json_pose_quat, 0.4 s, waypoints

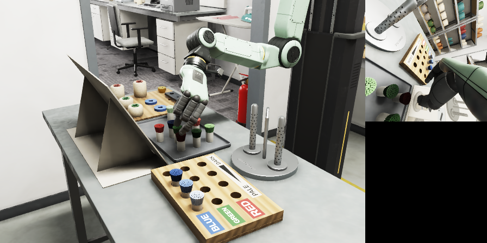R 611 23 104, 47 -18 -87, 40 91 3, 26, tips 20 25 149, 20 88 150, 8 52 89, -13 48 80. Camera 1148 751 504, -55 -74 -40, -79 61 -2
{"arm": {"position": [0.611, 0.023, 0.104], "rotation": [0.257, 0.203, 0.944, -0.038], "gripper": 0.026, "thumb": [0.020, 0.025, 0.149], "index": [0.020, 0.088, 0.150], "middle": [0.008, 0.052, 0.089], "ring": [-0.013, 0.048, 0.080]}}

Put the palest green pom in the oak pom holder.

{"arm": {"position": [0.538, -0.106, 0.102], "rotation": [0.247, 0.217, 0.943, -0.042], "index": [0.020, 0.087, 0.150], "ring": [-0.013, 0.048, 0.079]}}
